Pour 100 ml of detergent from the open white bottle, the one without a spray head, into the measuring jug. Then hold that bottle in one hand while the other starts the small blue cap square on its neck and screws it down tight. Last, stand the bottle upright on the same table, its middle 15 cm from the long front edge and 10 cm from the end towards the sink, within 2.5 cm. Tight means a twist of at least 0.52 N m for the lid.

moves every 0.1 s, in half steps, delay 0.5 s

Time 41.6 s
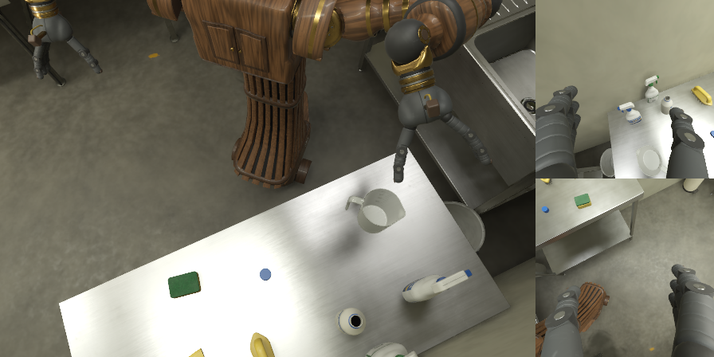C569 R357714410499590456400498498126t500425645i523574647m500574647r477574647e334702507 L575672321530550419407535487126t500576645i523426647m500426647r477426647e613677424

hold
R500494500e500494500 L500494500e500494500
R500480500e500480500 L500480500e500480500
R500464500e502464501 L502464501e500464500
R502456501e501450506 L501456503e499456502
R502458501e502456501 L499458502e500458500
R502466501e499472494 L500468500e502472497
R501482498e498488496 L500484500e502488497
R499496497
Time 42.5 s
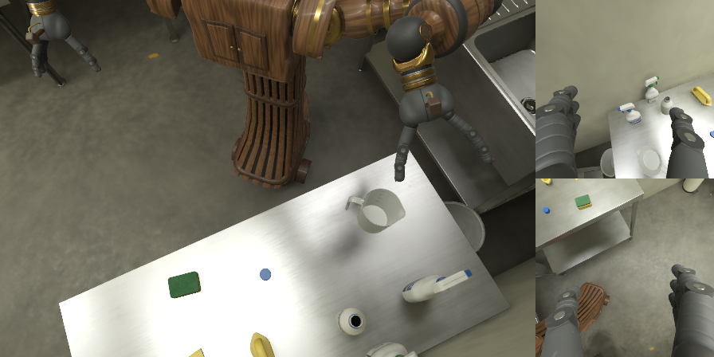C569 R357709410499590456400498498126t500425645i523574647m500574647r477574647e334698508 L575668320530550419407535487126t500576645i523426647m500426647r477426647e613673424

hold
hold
hold
R500502496500502488500t500506500i500494500m500494500r500494500e501494503 L492504497503504514500t500493500i500507500m500507500r500507500
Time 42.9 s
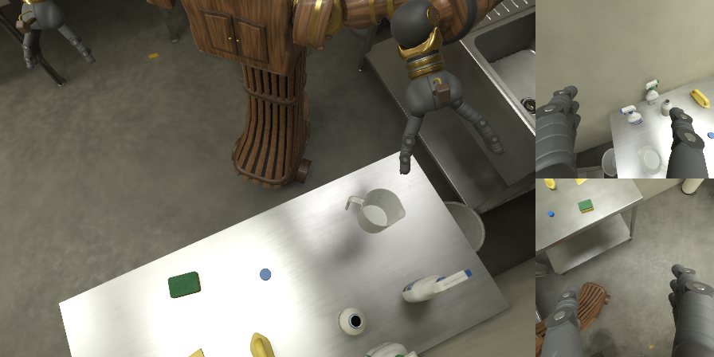C569 R357702410499590456400498498126t500425645i523574647m500574647r477574647e334691507 L575661321530550419407535487126t500576645i523426647m500426647r477426647e613666423

R503508485503504473500t500512500i500488500m500488500r500488500 L481510492506508530500t500488500i500512500m500512500r500512500
R505514474505506456500i500489500m500489500r500489500 L465518487511512545500t500488500i500512500m500512500r500512500
R508516469506510439500t500509499i500490499m500490499r500490499 L454524482515516558500t500495501i500499500m500499500r500499500
R511520464507514431500t500507499i500496499m500496499r500496499e490528482 L445526481518518564500t500491502i500503501m500503501r500503501
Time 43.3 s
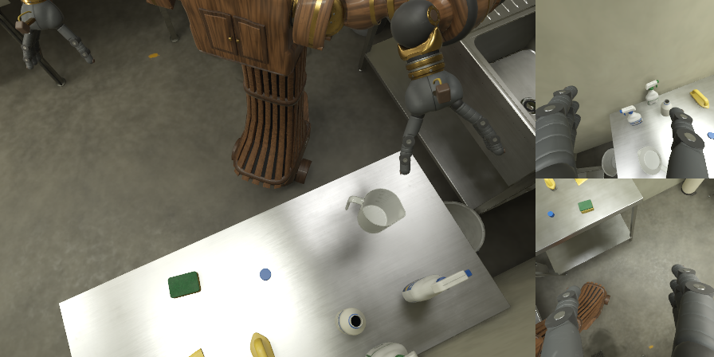C569 R357702410499590456400498498126t500425645i523574647m500574647r477574647e334690508 L575661321530550419407535487126t500576645i523426647m500426647r477426647e613666423

R511524462506514428500t500506500i500496500m500496500r500496500e493526481 L440526482520518568500t500500499i500503500m500503500r500503500
R512524463507514426500t500500501e492538483 L437526483525518568500i500503499m500503499r500503499e503548459
R516524465509516427500t500506502i500493501m500493501r500493501e494544484 L439524484526518570500t500501498i500499499m500499499r500499499e501548458
R516526465509518427500t500502500i500497500m500497500r500497500e497536491 L439522487527516568500t500491501i500504501m500504501r500504501e498550456
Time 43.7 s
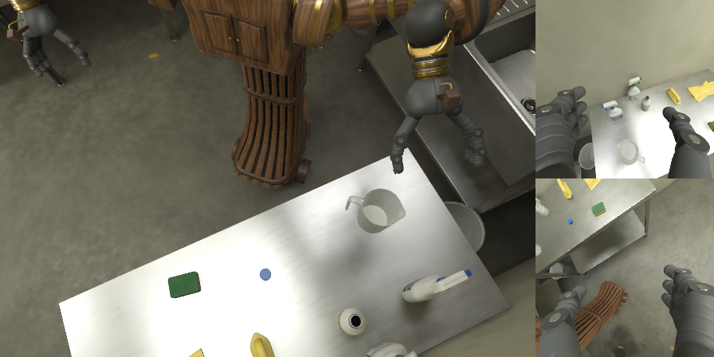C569 R359706405532585459407537505104t500437645i523559647m500559647r477559647e334689508 L566666318499563423400498499112t500565646i523435647m500435647r477435647e614669421

R513528465509518427500t500503499e499544494 L441522488531514566500t500499500i500501500m500501500r500501500e495554456
R512528467510520430500t500506500i500497500m500497500r500497500e500554496 L444520487534514565500t500495501i500504500m500504500r500504500e494554458
R512530467510522430500t500500499i500501500m500501500r500501500e506566499 L445518488534516565500t500503499i500498499m500498499r500498499e489562457
R509530468511524428500t500504500i500498500m500498500r500498500 L450518489535514563500i500499499m500499499r500499499e487572458
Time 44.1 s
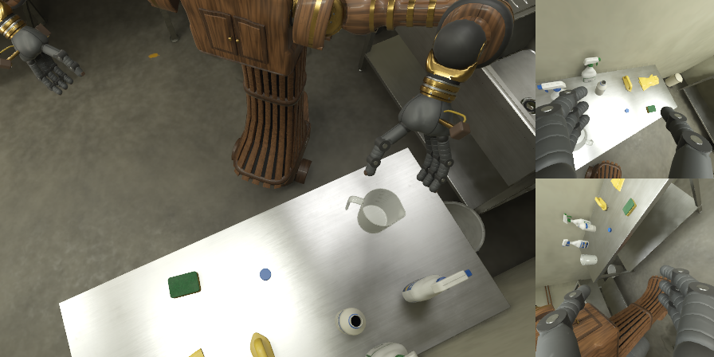C569 R363710397565563458437576517099t500440646i523556647m500556647r477556647e333697504 L553671315461566436412453506107t500563645i523439647m500439647r477439647e614679413

R509530468512524429500t500499499i500502500m500502500r500502500 L454518489538514563500e485570461
R508532469511526431500 L462516489539514561500e483566467
R505532470513528432500 L467516488539514561500
R502534471516528432500 L472518489542514560500
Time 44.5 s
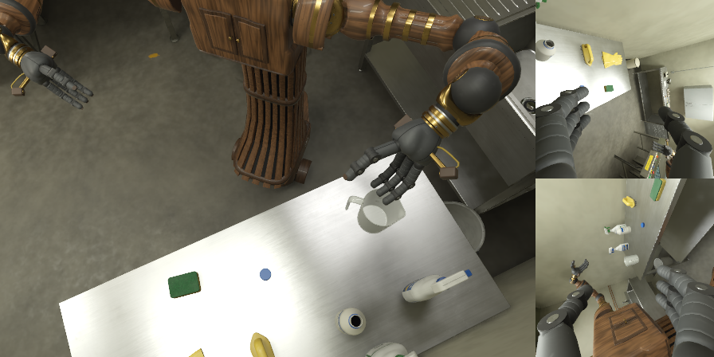C569 R366716390583525450489595529091t500445646i523553647m500553647r477553647e333709503 L539675312424550457446416497100t500559646i523441647m500441647r477441647e613692404

R504532472517528433500t500499500 L476518489542514560500
R503534473519528434500 L484520487543514559500
R503534473522528433500 L490520486543516559500
R505534474524528434500 L495522485543516559500
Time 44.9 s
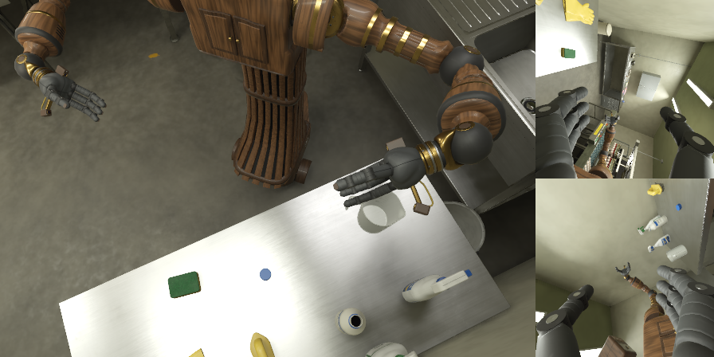C569 R367723381571483432551579534093t500444645i523555647m500555647r477555647e338726505 L529679310403513479494405468104t500562645i523440646m500440646r477440646e609707396

R506534476525526435500 L498524484543516559500
R509534475526522434500 L505528484543516559500
R514534475528520435500 L508528484541516555500
R514526478525514447500 L509524487533514545500
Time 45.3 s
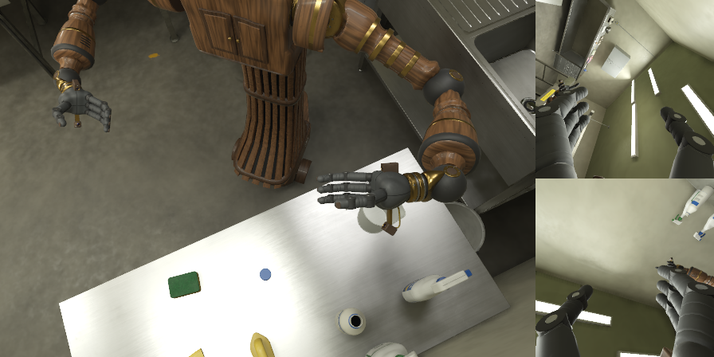C569 R367730376545466417586542529094t500444645i523555647m500555647r477555647e348745509 L526682308403478488525423442104t500562645i523440646m500440646r477440646e603724392

R513520484521508461500 L509520489525510535500
R510518485517506466500 L509520489523508531500
R513518484518506464500 L508520491523510534500
R524526478524504451500 L513530487528514545500
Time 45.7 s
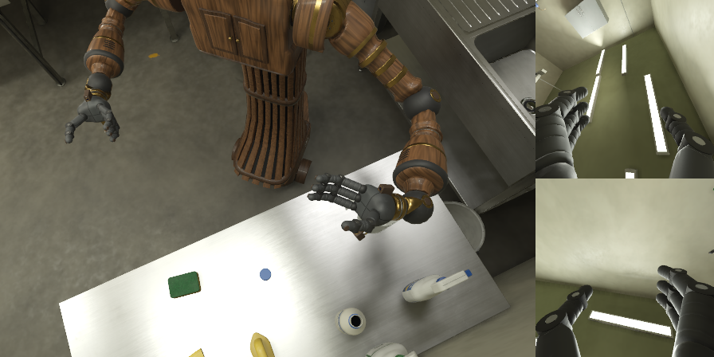C569 R368737370511469406598489515094t500443645i523555647m500555647r477555647e364762510 L527687304419443486542462418104t500562645i523440646m500440646r477440646e595741393

R534534470532502440500 L522542481536518554500
R544540462534498436500 L525552476537520560500
R551544459537492436500 L524556478536520562500
R557548453539486437500 L523560479535520563500
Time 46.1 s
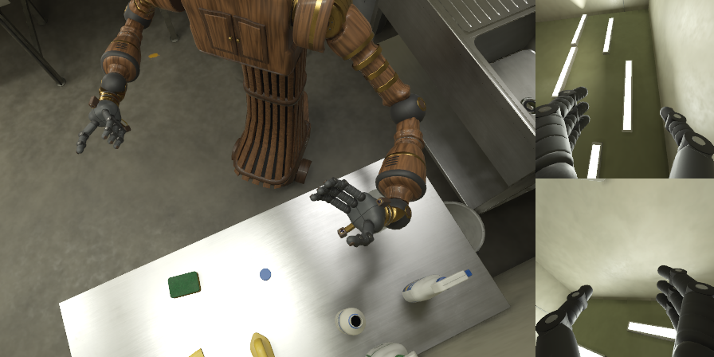C569 R370742366499482402591459506094t500443645i523555647m500555647r477555647e375772507 L529692301436426479542490410104t500562645i523440646m500440646r477440646e589751395

R563550448539482437500 L520562480534520562500
R570554443539478437500 L519568479534522562500
R577554440538476439500 L519572479530522565500
R581552438538472439500 L517578478529520566500
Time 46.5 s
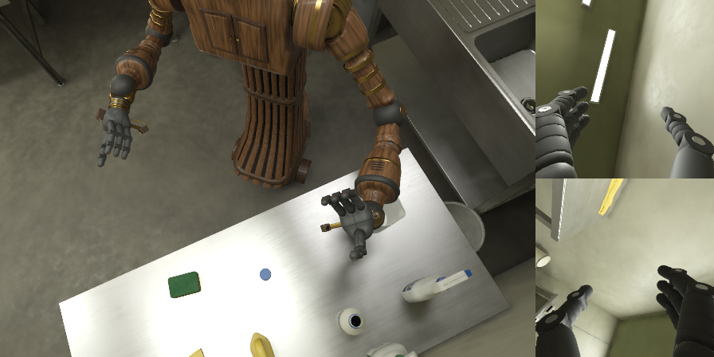C569 R380751358497508400562422492094t500443645i523555647m500555647r477555647e392783493 L535702296468413463523531408104t500562645i523440646m500440646r477440646e578764399

R582552436538470439500 L511584479529520566500
R580552435538472439500 L506586480527522565500
R579550437538472439500 L501588479526520567500
R580548440538474439500 L497592479525520568500
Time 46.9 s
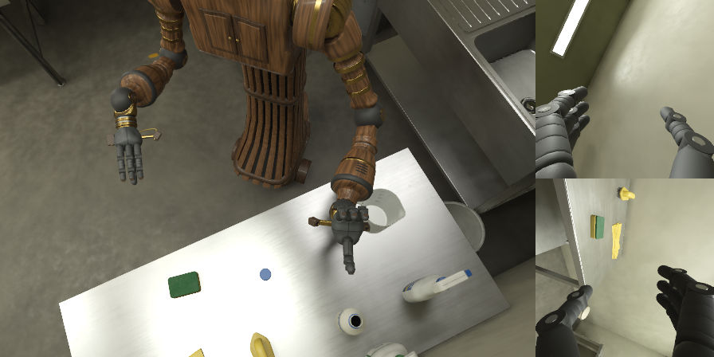C569 R396763345522531408522406473094t500443645i523555647m500555647r477555647e405787471 L540717291503417444486555418104t500562645i523440646m500440646r477440646e565774405

R579546441538478439500 L494596477523518567500
R571544446536484440500 L491598477521516566500
R565542451536488445500 L487598480521514564500
R562542457537494447500 L486596481521512559500
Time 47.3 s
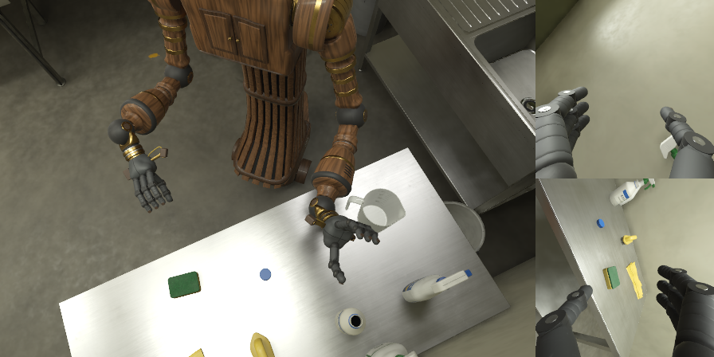C569 R416774332558536426487415449094t500443645i523555647m500555647r477555647e410783450 L543737286529440426445553435104t500562645i523440646m500440646r477440646e554780410

R560538458538496448500 L486592484521510556500
R560536463538498453500 L492578487518506545500
R561532465537500455500 L494558491513504532500
R551526476532502466500 L496532495507502519500
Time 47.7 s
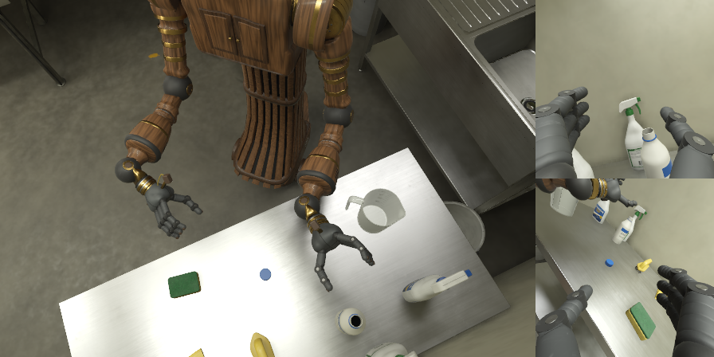C569 R433783320580521444463445425094t500443645i523555647m500555647r477555647e412775434 L541760280542472414417527451104t500562645i523440646m500440646r477440646e544783412

R538516486523502479500
R520510494512502489500 L502500501
hold
R500500500
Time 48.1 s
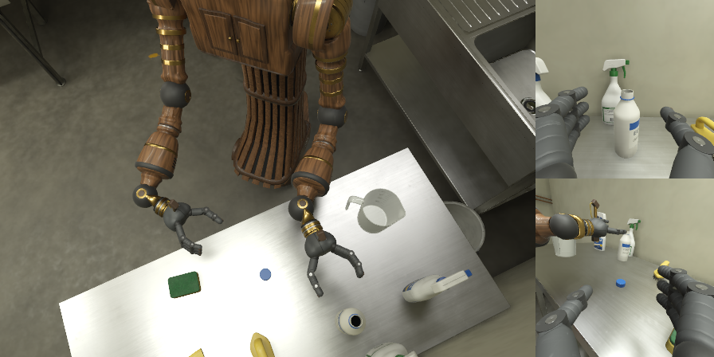C569 R447791311587504450451485414094t500443645i523555647m500555647r477555647e414766421 L538778277542497409409502458104t500562645i523440646m500440646r477440646e541783411

R500500500500500500500
hold
hold
L503510495
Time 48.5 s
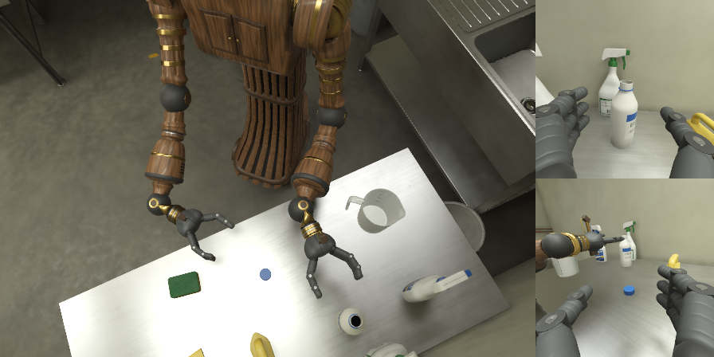C569 R452793309586500449449500414094t500443645i523555647m500555647r477555647e415763418 L538779277542500409409500458104t500562645i523440646m500440646r477440646e541783411

L506528487t500497500i500503500m500503500r500503500
L511548476t500494500i500506500m500506500r500506500
L513564465i500506500m500506500r500506500
L517558459i500506500m500506500r500506500
L519542455
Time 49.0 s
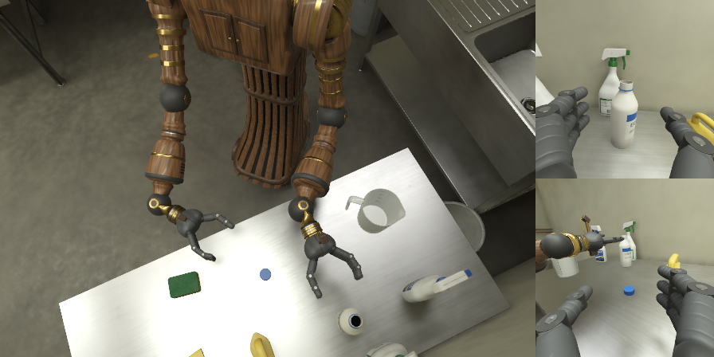C569 R452793309586500449449500414094t500443645i523555647m500555647r477555647e415763418 L539780276542500409409500458104t500562645i523440646m500440646r477440646e541783411

L523524453t500498500
L523512453t500498500
L520504458t500497500
L516502465t500498501i500503501m500503501r500503501
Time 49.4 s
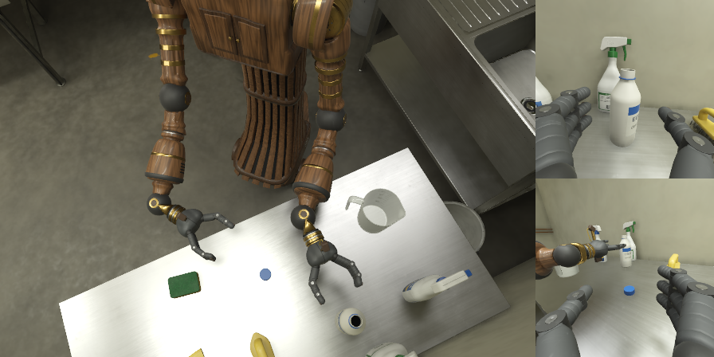C569 R452793309586500449449500414094t500443645i523555647m500555647r477555647e415763418 L541791270542499409409500458094t500557645i523445646m500445646r477445646e539781404

L514502471t500499500i500502500m500502500r500502500
L512500474t500495500i500506500m500506500r500506500
L508498484i500505500m500505500r500505500
Li500506500m500506500r500506500
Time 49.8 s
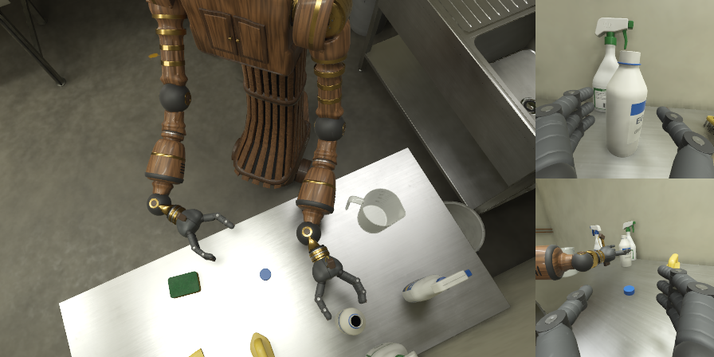C569 R452793309586500449449500414094t500443645i523555647m500555647r477555647e415763418 L546796260542499409409500458090t500556645i523448646m500448646r477448646e538775394

Lt500497500i500506500m500506500r500506500
Lt500497500i500505500m500505500r500505500
Lt500496500i500505500m500505500r500505500
Lt500496500i500505500m500505500r500505500
